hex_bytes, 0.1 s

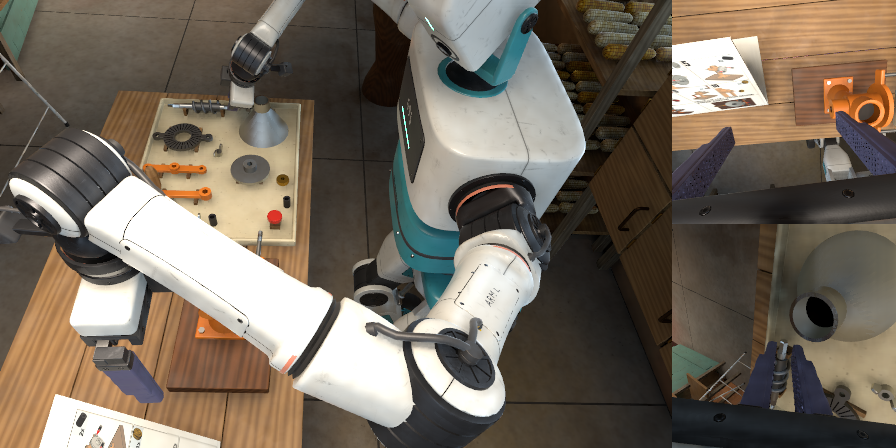R -202 767 929, -29 84 47, 2 50 -87, 19. L -169 524 224, 0 100 0, -6 0 100, 128. Base. Camera 835, 5 80 60, 100 -6 0

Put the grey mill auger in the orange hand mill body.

7FA7FC841800800800D99800800800800800800000800800800
